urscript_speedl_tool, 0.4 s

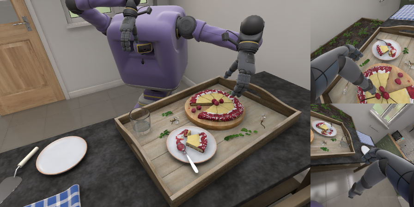R -128 251 857, 0 100 0, -37 0 -93, 83, tips 17 -11 104, 26 92 107, 7 92 107. L 248 342 589, -33 94 12, -6 -15 99, 83, tips 17 11 104, 26 -92 107, 7 -92 107. Camera 522, -5 57 82, 100 8 0

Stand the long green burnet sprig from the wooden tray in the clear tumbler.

speedl(in_tool([0.000, 0.000, 0.000, 0.00, 0.00, 0.00]), a=5) # right
rq_move(0) # right
set_thumb([0.000, 0.000, 0.000]) # right
set_index([0.000, 0.000, 0.000]) # right
set_middle([0.000, 0.000, 0.000]) # right
speedl(in_tool([0.020, -0.068, 0.039, 0.02, -0.08, -0.09]), a=5) # left
rq_move(0) # left
set_thumb([0.000, 0.000, 0.000]) # left
set_index([0.000, 0.000, 0.000]) # left
set_middle([0.000, 0.000, 0.000]) # left
